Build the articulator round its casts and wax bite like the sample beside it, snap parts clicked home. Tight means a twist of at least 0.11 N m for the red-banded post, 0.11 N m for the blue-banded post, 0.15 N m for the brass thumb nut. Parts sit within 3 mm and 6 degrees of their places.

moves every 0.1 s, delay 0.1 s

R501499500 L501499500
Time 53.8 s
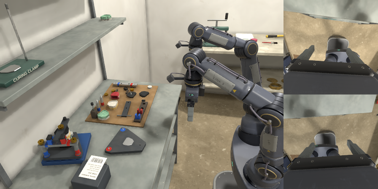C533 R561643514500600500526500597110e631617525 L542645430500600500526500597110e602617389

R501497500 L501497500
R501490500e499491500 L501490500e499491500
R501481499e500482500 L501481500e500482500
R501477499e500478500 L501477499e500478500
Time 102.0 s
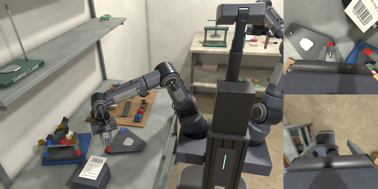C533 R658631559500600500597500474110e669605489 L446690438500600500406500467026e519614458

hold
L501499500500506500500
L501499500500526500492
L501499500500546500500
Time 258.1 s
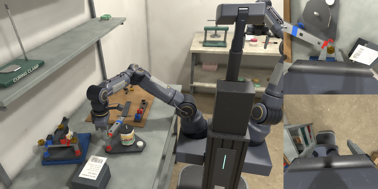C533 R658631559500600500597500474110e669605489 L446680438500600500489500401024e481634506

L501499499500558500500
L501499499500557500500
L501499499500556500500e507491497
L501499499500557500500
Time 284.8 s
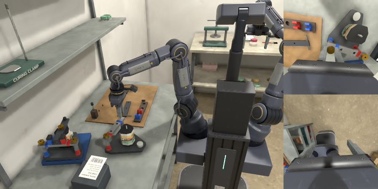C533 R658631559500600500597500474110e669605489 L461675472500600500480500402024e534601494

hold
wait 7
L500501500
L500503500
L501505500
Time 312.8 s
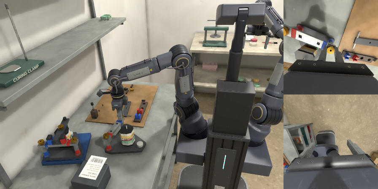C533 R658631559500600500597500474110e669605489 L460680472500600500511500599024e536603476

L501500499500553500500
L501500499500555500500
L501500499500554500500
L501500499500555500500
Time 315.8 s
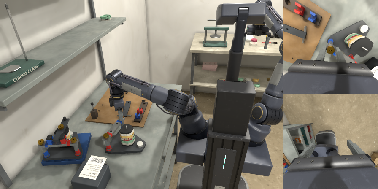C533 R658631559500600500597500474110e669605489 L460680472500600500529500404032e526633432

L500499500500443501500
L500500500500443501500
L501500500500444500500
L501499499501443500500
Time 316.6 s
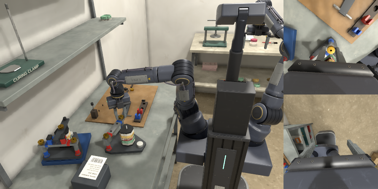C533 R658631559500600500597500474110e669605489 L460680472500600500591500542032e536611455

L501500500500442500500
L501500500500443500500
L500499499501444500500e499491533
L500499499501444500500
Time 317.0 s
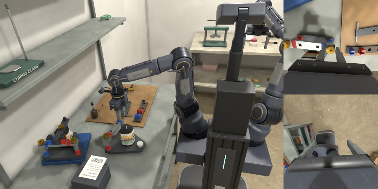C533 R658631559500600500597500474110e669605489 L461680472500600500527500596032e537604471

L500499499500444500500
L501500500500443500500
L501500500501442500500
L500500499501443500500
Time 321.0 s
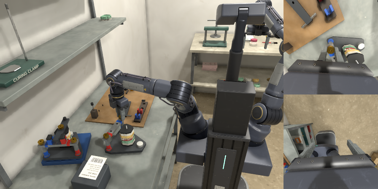C533 R658631559500600500597500474110e669605489 L461680472500600500563500422024e530625438

L500500499500517500500
L500500499500512500500
L500500499500506500500
hold
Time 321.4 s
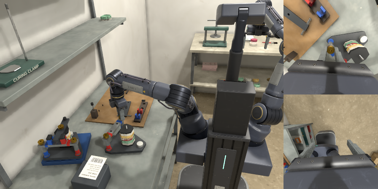C533 R658631559500600500597500474110e669605489 L461680472500600500545500411024e529628435

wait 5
L500500500500500500510
hold
hold
hold
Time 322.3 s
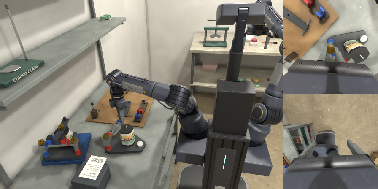C533 R658631559500600500597500474110e669605489 L461680472500600500545500410024e529629435

hold
L501499500
L501497500500499500500
L503487504500497500500
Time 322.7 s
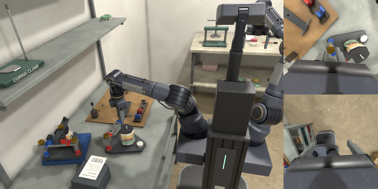C533 R658631559500600500597500474110e669605489 L460680472500600500545500411034e529628435

L508478510500493500516
L518482524500484501500
L526492537500475500500
L531502544500469500500
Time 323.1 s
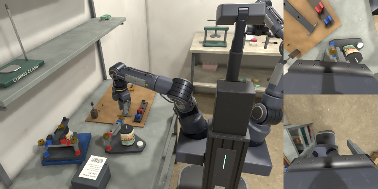C533 R658630559500600500597500474110e669605489 L466674480499600500560500420034e532624439

L532509546501466500500
L531516544501466500500
L528520539501469499500
L521524531501476499500
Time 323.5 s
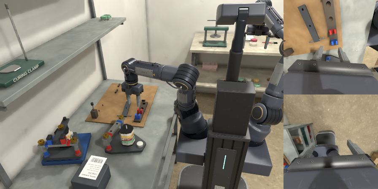C533 R658631559500600500597500474110e669605489 L478679499499600500590500457050e539614449

L514524520501484500500
L507519509500492500500
L503514503
L500508500
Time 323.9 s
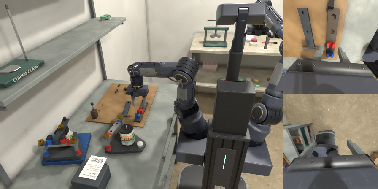C533 R658631559500600500597500474110e669605489 L483688507500600499597500477050e540610456

L500505499
hold
L500501500
hold
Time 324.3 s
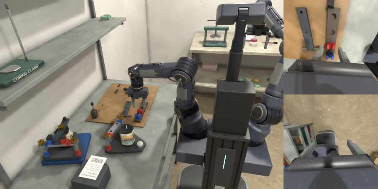C533 R658631559500600500597500474110e669605489 L483690507500600500597500477050e539610457

L500500499
L500500499
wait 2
L501508499501500500490
L501517499
L501519499
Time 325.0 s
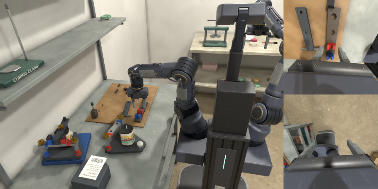C533 R658631559500600500597500474110e669605489 L483692507500600500597500477050e539610457

L500516500
L500510500
L500504499
L501501499500501500500
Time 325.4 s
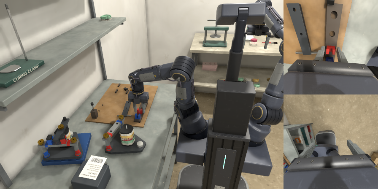C533 R658631559500600500597500474110e669605489 L483698507500600501597500477040e537609459

hold
hold
L500499500500500500476
hold
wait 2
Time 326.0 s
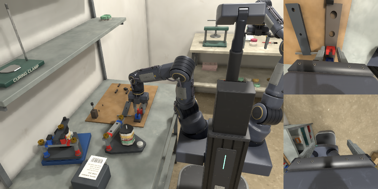C533 R658631559500600500597500474110e669605489 L483699507500600500597500476040e537609459

hold
hold
L500499499
L500494499
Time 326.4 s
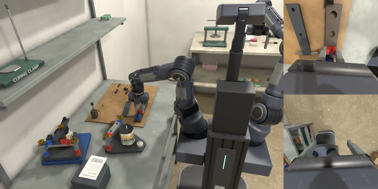C533 R658631559500600500597500474110e669605489 L483699507500600500597500476027e537609459

L500488499
L500483499
L500481499
L501488500
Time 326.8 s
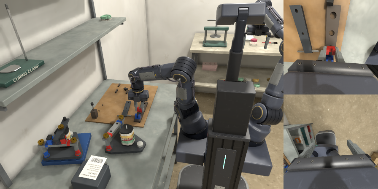C533 R658631559500600500597500474110e669605489 L483694507500600500597500476027e538609457

L501496500
hold
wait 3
L499500500
hold
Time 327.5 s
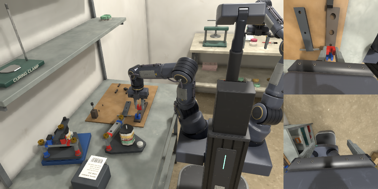C533 R658631559500600500597500474110e669605489 L484691507500600500597500476027e539610456

hold
hold
L498486496
L495473491500501500500
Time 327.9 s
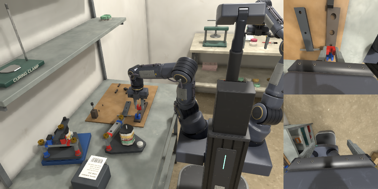C533 R658631559500600500597500474110e669605489 L483691507500600500597500476027e539610457

L489467480500502500500
L481468468500502500500
L475472458500503500500
L471476452499504500500
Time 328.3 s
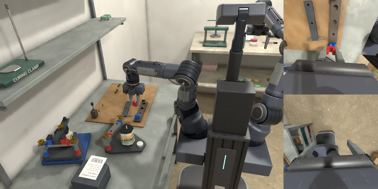C533 R658631559500600500597500474110e669605489 L477677496500600501596500473027e541612453

L470481450499505500500
L469485448499505500500
L468489446500504501500
L468492447499504501500
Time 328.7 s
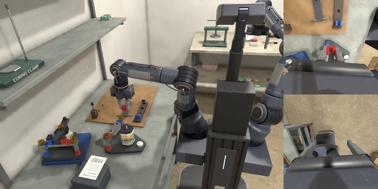C533 R658631559500600500597500474110e669605489 L465669474501600501594500466027e538615448

L470497450499504500500
L472502453499503500500
L478509463499502501500
L484513475
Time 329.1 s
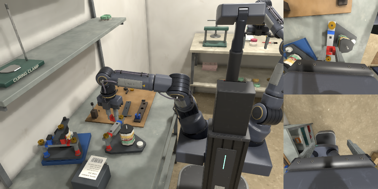C533 R658630559500600500597500474110e669605489 L453669453501600501592500462027e530620443

L491514487499501501500
L497512496
L500508499
L501505500
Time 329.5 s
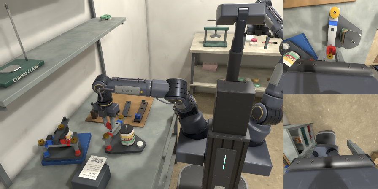C533 R658630559500600500597500474110e669605489 L450675448500600500592500461027e527624440

L501503501
hold
hold
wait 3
L500502500
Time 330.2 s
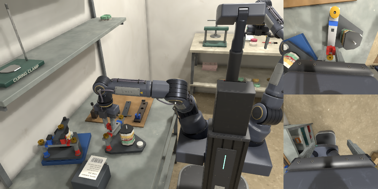C533 R658631559500600500597500474110e669605489 L450676448500600500592500461027e527624440

L501505500
L501506500
L500505499
L500506500
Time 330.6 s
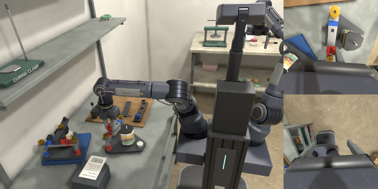C533 R658631559500600500597500474110e669605489 L450678448500600500592500461027e528625439

L500506500
hold
L500502500
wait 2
L500504500
L500507500
L500510500
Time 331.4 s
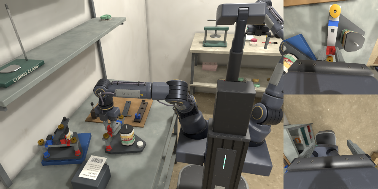C533 R658631559500600500597500474110e669605489 L450679448500600500592500461027e527625439

L500512500
L500514500
L500515500
hold
